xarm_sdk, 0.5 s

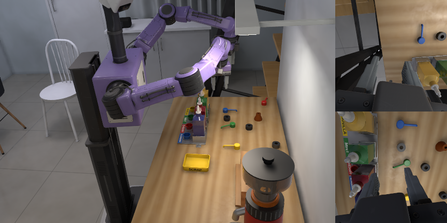R 490 87 218, -2 12 -99, 100 9 0, 50. L 570 320 233, 0 0 -100, -39 -92 0, 46. Base. Camera 370 -1279 905, -9 86 -51, 99 5 -10
right.set_servo_cartesian([490.4, 87.5, 217.8, -179.8, -7.2, 95.3])
right.set_gripper_position(451)
left.set_servo_cartesian([569.8, 319.8, 232.6, 179.9, 0.0, -23.2])
left.set_gripper_position(416)
base.move(0.0, 0.0, 0.0)

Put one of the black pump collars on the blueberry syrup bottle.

right.set_servo_cartesian([570.5, -41.6, 207.5, -179.7, 1.2, 107.4])
left.set_servo_cartesian([570.1, 319.5, 232.5, 179.9, 0.0, -23.2])
base.move(0.2, 0.0, 0.0)
